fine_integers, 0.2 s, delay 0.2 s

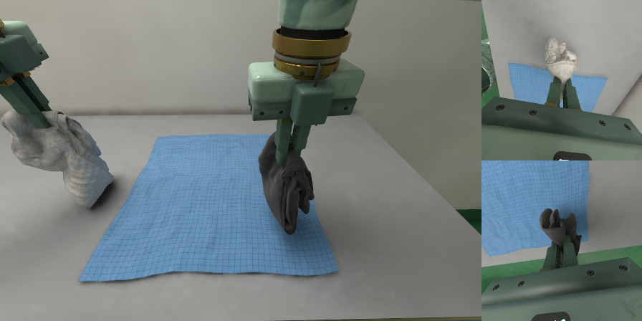R 497 -68 321, 4 -2 -100, 9 -100 2, 8. L 563 319 346, 9 0 -100, 100 -1 9, 7. Base. Head 0 40. Camera 275 0 498, 76 0 -64, 0 -100 0
49715,-6836,32101,31180,1338,627,813,56273,31918,34579,21920,21632,996,703,0,0,0,-7,6998

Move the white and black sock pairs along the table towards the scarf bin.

49715,-6783,32114,31183,1368,627,467,56274,31971,34565,21888,21657,986,13,-177,-1681,2,-7,7004
